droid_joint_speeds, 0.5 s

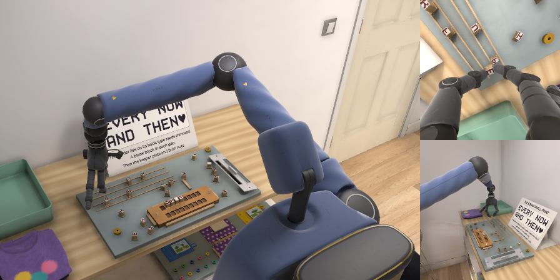R joints 115 -4 -115 80 -68 28 28, 790 210 103, 0 0 -100, -83 56 0, 64, tips 0 -16 176, 15 16 178, -15 126 155. Torso joints 551. Base. Camera -499 650 1310, 66 -46 -60, -54 -84 6

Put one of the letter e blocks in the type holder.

[0.07, 0.38, 0.03, 0.56, 0.04, -0.15, 0.09, 0.67, 0.000, 0.000, 0.000, 0.000, 0.000, 0.000, 0.000, 0.000, 0.000, 0.000, 0.000, 0.000, 0.000]
